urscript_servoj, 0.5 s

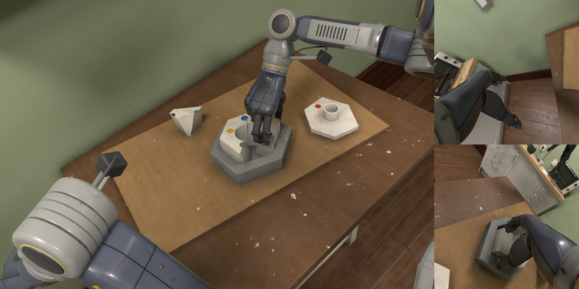R joints 89 43 -81 82 81 -88 -91, 377 -342 83, 3 1 -100, 19 98 2, 67, tips 14 5 124, 24 87 125, 6 87 126, -10 42 58, -22 41 53. L joints -3 33 0 106 -2 -102 3, 523 173 265, 0 0 -100, -100 0 0, 96, tips 15 12 123, 21 -106 124, 4 -106 125, -13 -107 122, -28 -104 102. Torso joints 676. Base. Camera 184 305 755, 33 -61 -72, -93 -33 -14
servoj([1.5497, 0.7561, -1.4185, 1.4243, 1.4078, -1.5422, -1.5844]) # right
rq_move(77) # right
set_thumb([0.014, 0.005, 0.124]) # right
set_index([0.024, 0.087, 0.125]) # right
set_middle([0.006, 0.087, 0.126]) # right
set_ring([-0.010, 0.042, 0.058]) # right
set_little([-0.022, 0.041, 0.053]) # right
servoj([-0.0583, 0.5746, -0.0060, 1.8521, -0.0364, -1.7819, 0.0450]) # left
rq_move(0) # left
set_thumb([0.015, 0.012, 0.123]) # left
set_index([0.021, -0.106, 0.124]) # left
set_middle([0.004, -0.106, 0.125]) # left
set_ring([-0.013, -0.107, 0.122]) # left
set_little([-0.028, -0.104, 0.102]) # left
set_torso([0.676])
set_base([0.000, 0.000, 0.0000])

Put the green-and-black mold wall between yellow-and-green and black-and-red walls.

servoj([1.5394, 0.7963, -1.3725, 1.4912, 1.4415, -1.5962, -1.5103]) # right
rq_move(101) # right
set_thumb([0.016, 0.012, 0.124]) # right
set_index([0.024, 0.085, 0.125]) # right
set_middle([0.006, 0.084, 0.125]) # right
set_ring([-0.010, 0.040, 0.065]) # right
set_little([-0.021, 0.040, 0.059]) # right
set_base([0.000, 0.000, 0.0003])
